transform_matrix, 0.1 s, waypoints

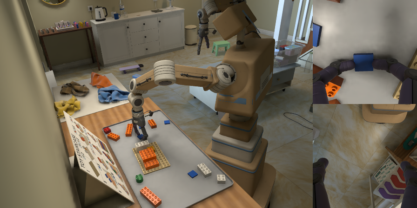R 348 -214 272, 0 0 -100, 0 100 0, 126, tips 0 -74 146, 0 74 147. L 367 513 3, 0 0 -100, -93 36 0, 27, tips 0 20 131, 0 -23 131. Base. Camera -360 1306 814, 53 -69 -50, -82 -57 -8
right matrix: -1.000 0.000 -0.001 0.348 0.000 1.000 0.000 -0.214 0.001 0.000 -1.000 0.272; gripper: 0.126; thumb: 0.000 -0.074 0.146; index: 0.000 0.074 0.147
left matrix: -0.356 -0.935 0.003 0.367 -0.935 0.356 -0.001 0.513 0.000 -0.003 -1.000 0.003; gripper: 0.027; thumb: 0.000 0.020 0.131; index: 0.000 -0.023 0.131
base: 0.000 0.000 0.000

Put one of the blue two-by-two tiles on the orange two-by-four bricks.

right matrix: -1.000 0.000 0.000 0.349 0.000 1.000 0.001 -0.213 0.000 0.001 -1.000 0.272
left matrix: -0.362 -0.932 0.002 0.365 -0.932 0.362 0.000 0.514 -0.001 -0.002 -1.000 0.001; gripper: 0.012; thumb: 0.000 0.018 0.127; index: 0.000 -0.013 0.125
base: 0.000 0.000 -0.001
